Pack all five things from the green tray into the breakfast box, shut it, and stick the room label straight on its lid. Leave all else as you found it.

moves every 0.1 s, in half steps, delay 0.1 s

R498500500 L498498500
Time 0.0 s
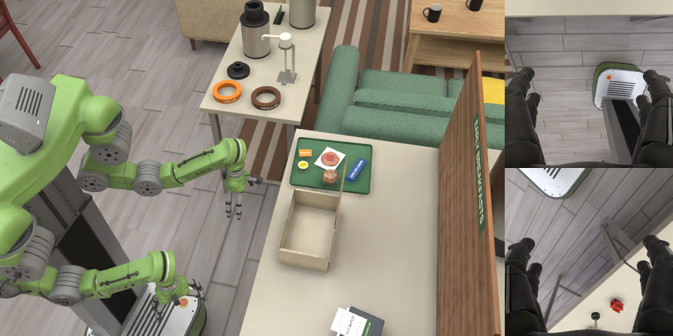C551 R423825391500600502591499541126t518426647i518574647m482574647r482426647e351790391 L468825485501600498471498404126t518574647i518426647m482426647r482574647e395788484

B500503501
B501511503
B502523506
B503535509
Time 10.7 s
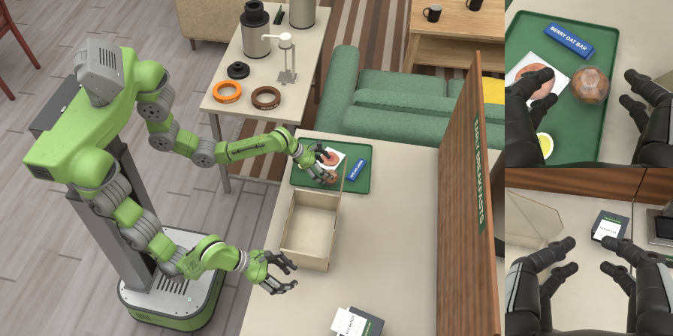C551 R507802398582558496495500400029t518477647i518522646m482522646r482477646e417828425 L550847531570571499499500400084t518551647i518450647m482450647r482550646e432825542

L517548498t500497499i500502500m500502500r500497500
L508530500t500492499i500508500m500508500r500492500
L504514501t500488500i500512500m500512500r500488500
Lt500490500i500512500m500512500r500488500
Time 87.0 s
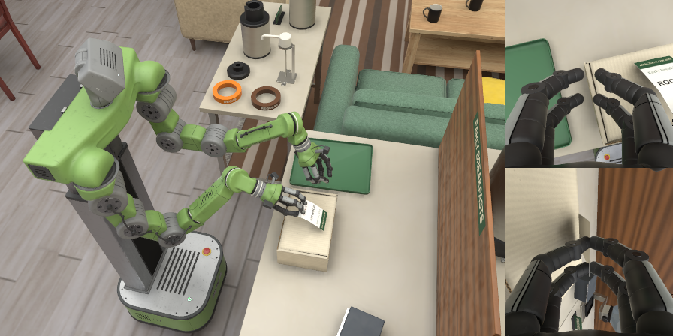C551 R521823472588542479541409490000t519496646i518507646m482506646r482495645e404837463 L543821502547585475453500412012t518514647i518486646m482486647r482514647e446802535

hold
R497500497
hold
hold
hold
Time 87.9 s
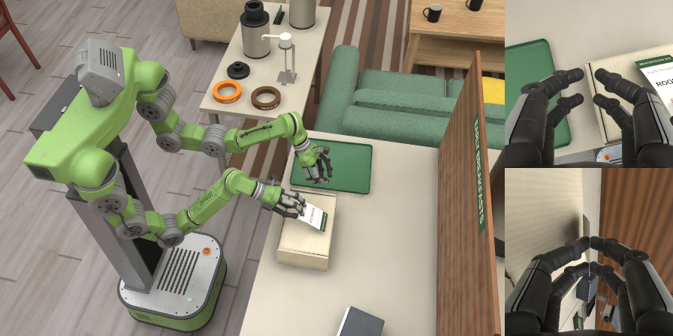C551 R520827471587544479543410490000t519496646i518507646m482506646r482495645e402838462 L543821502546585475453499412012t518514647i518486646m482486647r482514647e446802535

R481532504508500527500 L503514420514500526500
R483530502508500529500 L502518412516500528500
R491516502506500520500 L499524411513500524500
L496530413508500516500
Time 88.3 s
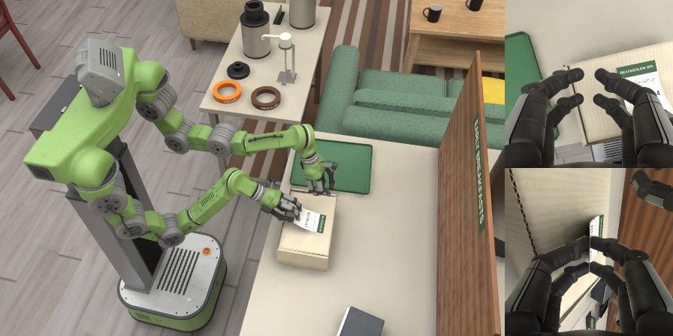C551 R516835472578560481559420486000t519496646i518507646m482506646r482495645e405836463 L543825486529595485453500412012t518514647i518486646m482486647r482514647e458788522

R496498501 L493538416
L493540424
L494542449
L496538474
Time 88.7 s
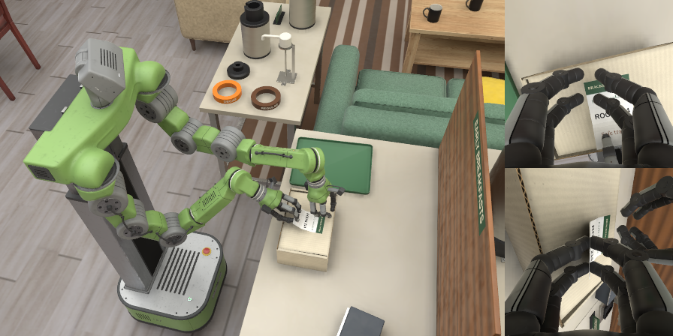C551 R516835472577562482560421486000t519496646i518507646m482506646r482495645e405836463 L542832471523596488453500412012t518514647i518486646m482486647r482514647e460785514

L498530491
L499520498
L498514501
L498512501
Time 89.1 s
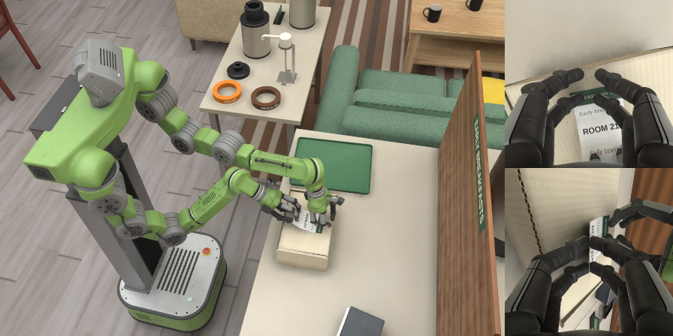C551 R516835472577562481560421486000t519496646i518507647m482506646r482495645e405836463 L542838467524596487453500412012t518514647i518486646m482486646r482514646e460787513

R498500500500500500500
Rt500514493i500476486m500476486r500516492
R498498500t500510495i500481490m500482490r500512494
R500496498500500498500t500504498i500493497m500494497r500504498
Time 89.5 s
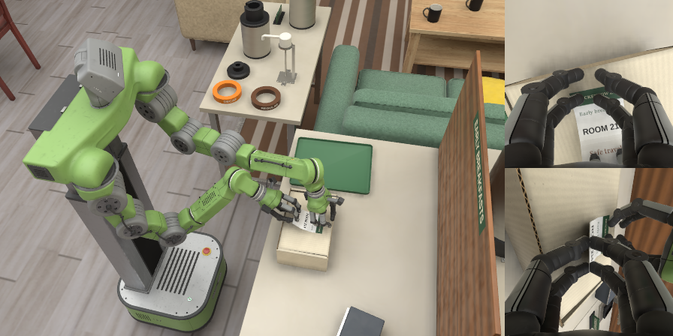C551 R516835472577561481560421486000t519496646i518507647m482506646r482495645e405836463 L542838467524596487453500412012t518514647i518486646m482486646r482514646e460787513

R504494499499500496500t500499500i500501500m500501500r500499500 Lm500499501r500501501
R504494499499500496500t500499500m500501500r500499500
R505494497499500496500t500498500i500502500m500502500r500498500
R507494498499500496500t500497500i500502500m500502500r500497500
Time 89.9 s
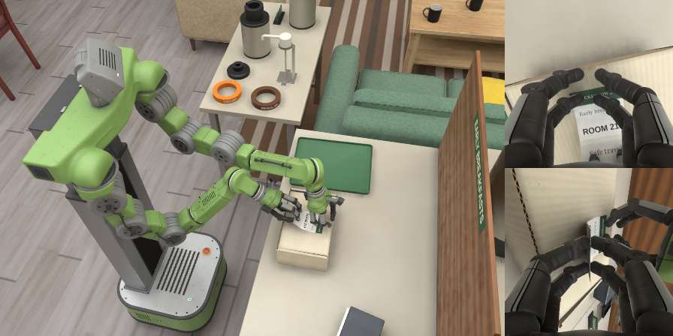C551 R517834472578560481558420486000t519495646i518508647m482507647r482494645e405836463 L542838467524596487453500412012t518514647i518486646m482486646r482514646e460787513

R507494498499500494500t500493500i500505500m500505500r500493501 Lm500499502
R511496496498500489500t500486500i500510500m500511500r500486501
R513496497495500485500t500484500i500510500m500511500r500482501
R515500495496500483500t499486500r500483501 Lr500501501
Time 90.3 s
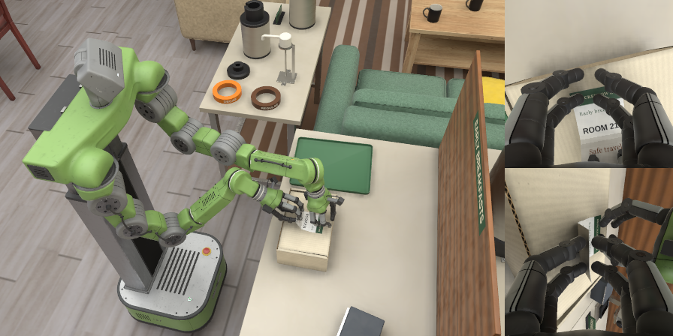C551 R519833472581556480554417487010t519487646i518513647m482512647r482488646e405836462 L542838467524596487453500412012t518514647i518486646m482486646r482514646e460787513

R513504497497500485500t499490500r500487501
R513506497498500491500r500490501
R509508498t500498500i500497499m500497499r500498501
Rt500500501r500500501
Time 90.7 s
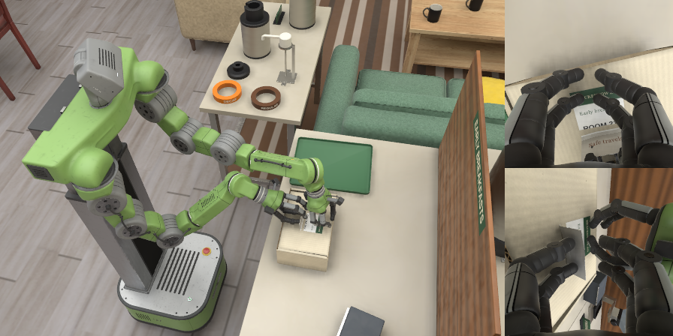C551 R522832471586547479546412489027t518477645i518520647m482520647r482477645e403838462 L542838467525596487453500412012t518514647i518486646m482486647r482514647e460787513

R502510499t500501501i500499499m500499499r500501501 Lr500502501
hold
Rm500501500 Lm500498502
R494498501t500497501i500507501m500507501r500498501
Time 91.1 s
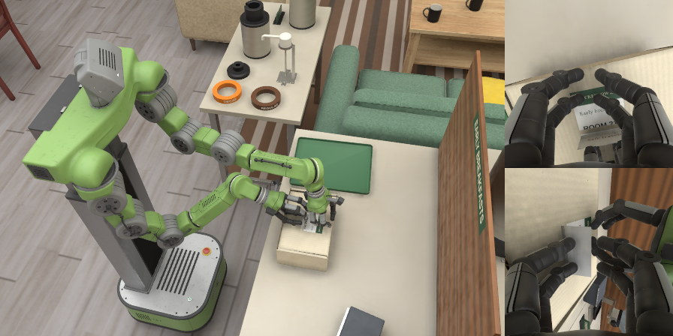C551 R522834471586547479546412489025t518477646i518518646m482518646r482477646e403838462 L542838467524596487453500412012t518514647i518486646m482487647r482514647e460787513

R471496508t500496501i500509501m500509501r500496501
R443494513t500496500r500496500 L498510501m500497501
R423492514 L496494501
R417490505504502499500 L489480502499500498500
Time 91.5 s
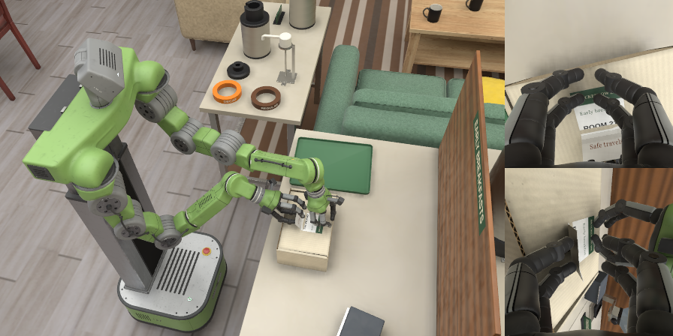C551 R515833472586547479546412489036t518474647i518526647m482526647r482474647e396840461 L542838467524596487453500412012t518514647i518486646m482487647r482514647e460787513

R429484471515508499500t500494500i500507500m500506500r500493500 L471476501494500490500r500501500
R446474434527514500500t500489500i500511500m500511500r500489500 L450484502492500484500m500501499r500499499
R460468400537520501500 L441500505492500482500
R469466381541522501500r500493500 L448510504492500484500
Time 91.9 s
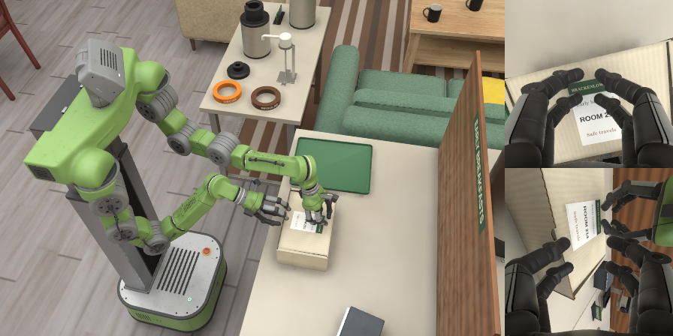C551 R503830467585549480545413479047t518468646i518531647m482531647r482469647e389841457 L537834467530594484453500412012t518514647i518486646m482484647r482515647e453792515

R473466370543524502500 L468520503
R474466368545524500500 L489526502
R473466370545524500500e520490470 L500516500500500500500
R472468376543524502500e529490466 L498506501
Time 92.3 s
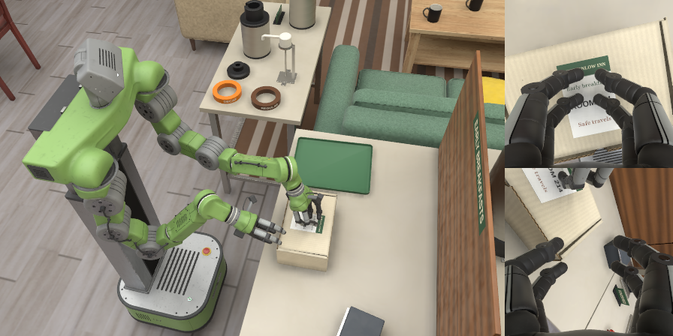C551 R497823442582555483540425447059t518462646i518537647m482537647r482462647e388840452 L531837468537591481453500412012t518514647i518486646m482486646r482514646e444801519

R476472394537520501500 L496490501
R480478419529516501500 L491476502499500498500
R488486456 L473476508494500490500
R493492486504504501500 L452488513490500483500
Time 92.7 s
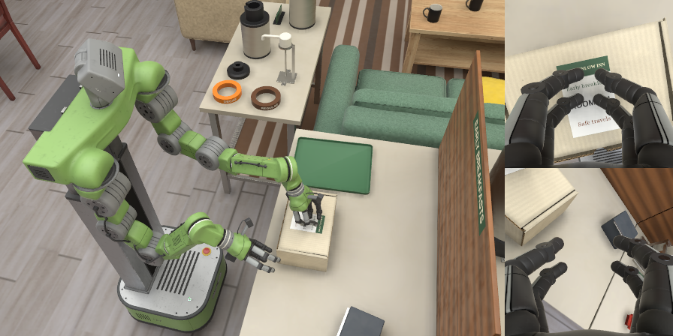C551 R492818420579560488531443424059t518462646i518537647m482538647r482462647e393837445 L530836468537591480453500412012t518514647i518486646m482486646r482514646e444800519

L447502516490500481500
L456510514492500484500
L475520509496500491500
L491524502
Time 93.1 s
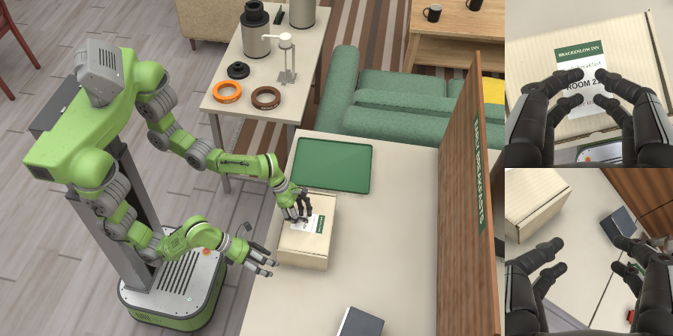C551 R491817418579560487530445422059t518462646i518537647m482538647r482462647e393837444 L521835470548584475453500412012t518514647i518486646m482486646r482514646e431809526

L498516500
L498508500
hold
hold
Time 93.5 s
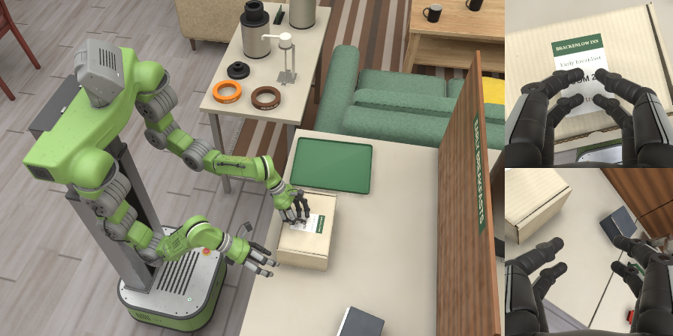C551 R491817418579560487530445422059t518462646i518537647m482538647r482462647e394837444 L521837470549583474453500412012t518514647i518486646m482486646r482513646e429811527

Lm500500501
Lr500501501
hold
hold
L498508501
R500500502
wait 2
R500498502 Lr500502501
Lm500499501
L497494503
L499468506
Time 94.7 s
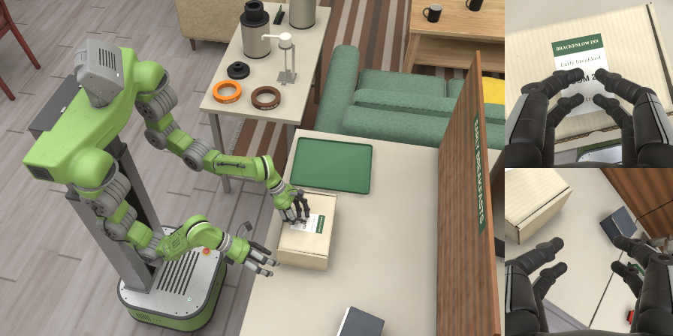C551 R491817418579560487530444422059t518462646i518537647m482538647r482462647e394837444 L520837470549583474453500412012t518514647i518486646m482486647r482514647e429811527

L503448530499500498500t500505500i500495500m500494500r500506500
L508448568499502494500t500511499i500489500m500490499r500510499
L510460603499502494500t500515499i500484500m500485499r500515499
L515462625500504492500t500517500i500482501m500482500r500517500
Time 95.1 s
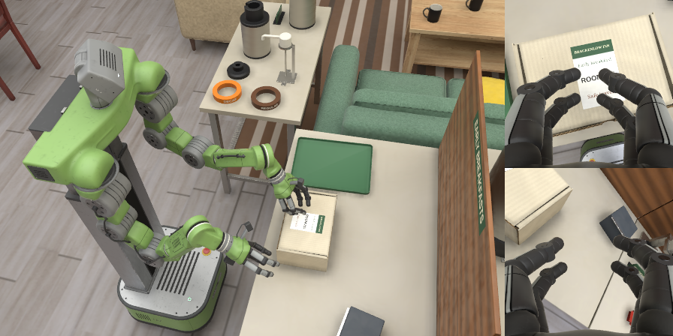C551 R492818418579560487530445422059t518462646i518537647m482538647r482462647e394837444 L522829479551582474452501412025t518521647i518480646m482480647r482521647e429809529

L517464634500504492500t500514500i500485500m500485500r500515500
L517466636500504492500i500490500m500490500e491506545
L517466634500502492500e497504540
L517466634502502490500e501500539
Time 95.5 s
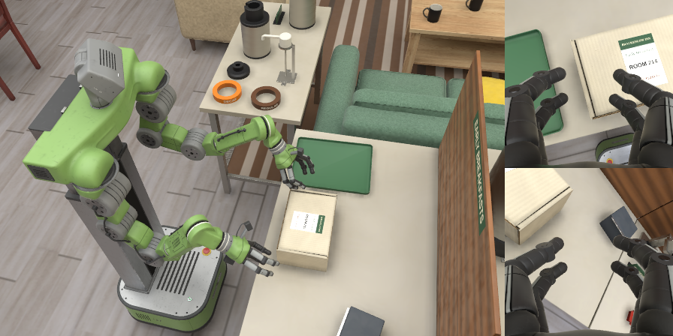C551 R491818418579560487530444422059t518462646i518537647m482538647r482462647e394837444 L525822506555579471450503413058t518537646i518463647m482464647r482537647e426810539

L514466621502502490500e504494534
L511472599502502492500e508492529
L507482567501502496500e507494520
L503492532e506496510
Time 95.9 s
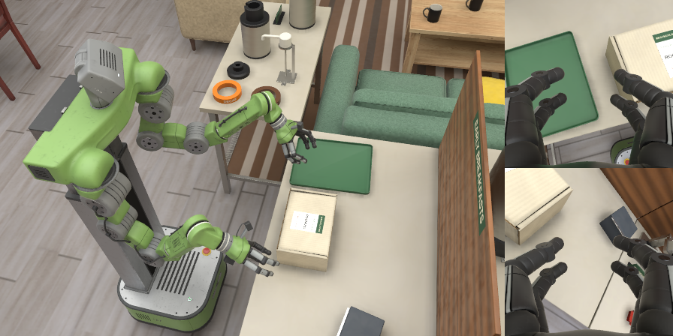C551 R492817418579560487530444422059t518462646i518537647m482538647r482462647e394837444 L529815529559576471449507414059t518538646i518462647m482462647r482538647e427809546

Le502500500
hold
hold
hold
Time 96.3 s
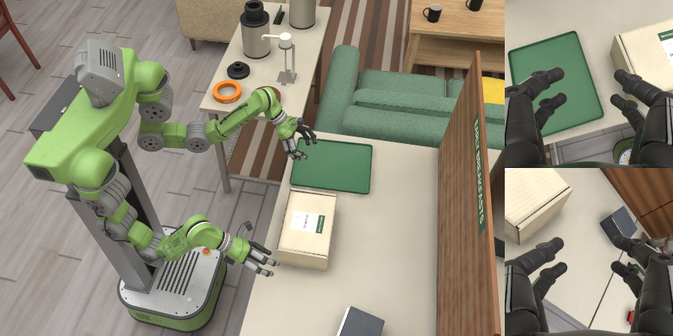C551 R492818418579560487530445422059t518462646i518537647m482538647r482462647e394837444 L529815531559576471448507415059t518538646i518462647m482462647r482538647e427809548

hold
hold
hold
hold
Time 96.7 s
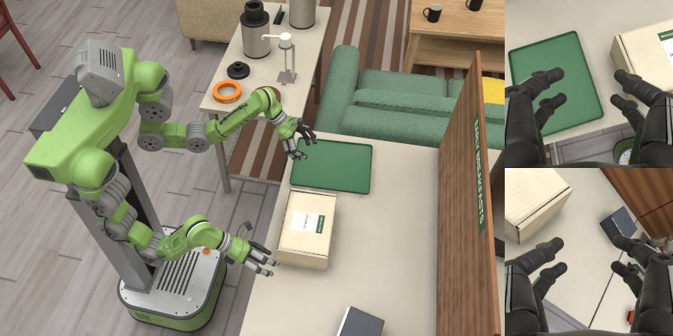C551 R492817418579560487530444422059t518462646i518537647m482538647r482462647e394837444 L529815531559576471449507415059t518538646i518462647m482462647r482538647e427809548

hold
hold
hold
hold
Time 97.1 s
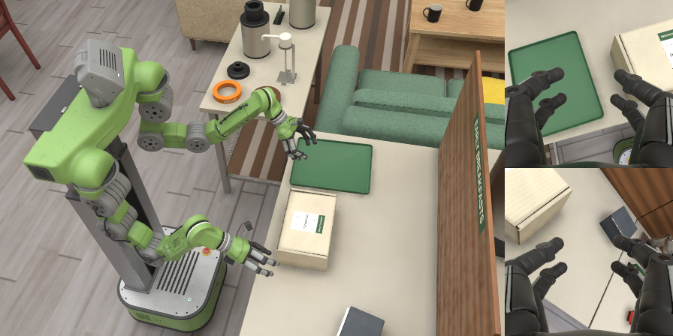C551 R492817418579560487530444422059t518462646i518537647m482538647r482462647e394837444 L529815531559576471449507415059t518538646i518462647m482462647r482538647e427809548

done
